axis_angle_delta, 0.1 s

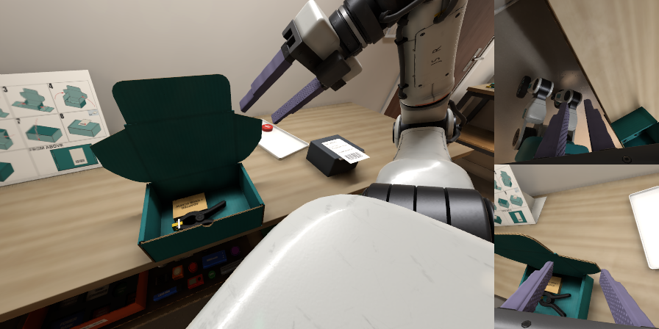R 318 -348 227, 66 15 -74, -35 -81 -47, 79. L 475 268 151, -18 -43 -88, 66 -72 21, 26. Base. Head -50 39. Camera 125 -66 358, 50 -60 -63, -77 -64 0

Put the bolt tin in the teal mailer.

right position: 1.2 -6.1 0.0; rotation: 0.25 -0.17 -0.95 5.7; gripper: 7.7
left position: 0.0 0.0 0.0; rotation: 0.90 -0.21 -0.39 0.1
base: 0.0 0.0 0.0
head: 0.1 0.0
